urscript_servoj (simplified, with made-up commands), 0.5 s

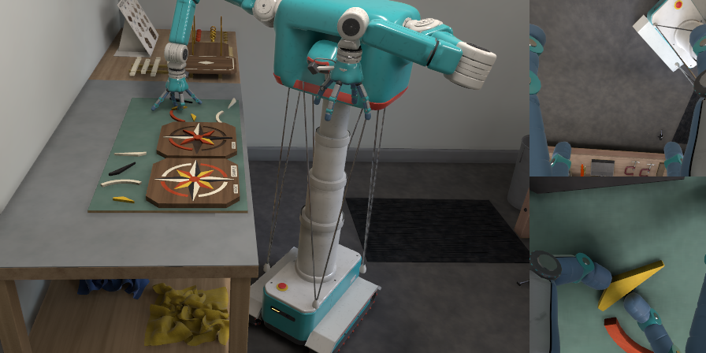R joints 29 108 -85 115 83 -31 -46, 200 -568 12, 1 -1 -100, 42 91 0, 19, tips 0 -16 111, 94 0 111, 0 16 112, -96 0 109. L joints 79 58 -54 113 -81 103 -18, 404 207 293, 0 0 -100, 0 -100 0, 126, tips 0 73 123, 73 0 123, 0 -73 123, -73 0 123. Torso joints 540. Base. Camera 1548 732 793, -73 -47 -50, -57 82 5
right: servoj([0.5050, 1.8814, -1.4869, 2.0018, 1.4497, -0.5492, -0.8072])
right: rq_move(217)
right: set_thumb([0.000, -0.016, 0.111])
right: set_index([0.094, 0.000, 0.111])
right: set_middle([0.000, 0.016, 0.112])
right: set_ring([-0.096, 0.000, 0.109])
left: servoj([1.3797, 1.0124, -0.9471, 1.9682, -1.4145, 1.7987, -0.3086])
left: rq_move(0)
left: set_thumb([0.000, 0.073, 0.123])
left: set_index([0.073, 0.000, 0.123])
left: set_middle([0.000, -0.073, 0.123])
left: set_ring([-0.073, 0.000, 0.123])
set_torso([0.540])
set_base([0.000, 0.000, 0.0000])

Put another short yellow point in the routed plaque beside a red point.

right: servoj([0.5051, 1.8815, -1.4868, 2.0013, 1.4509, -0.5494, -0.8083])
right: rq_move(255)
right: set_thumb([0.000, -0.012, 0.110])
right: set_index([0.093, 0.000, 0.111])
right: set_middle([0.000, 0.009, 0.109])
right: set_ring([-0.093, 0.000, 0.112])
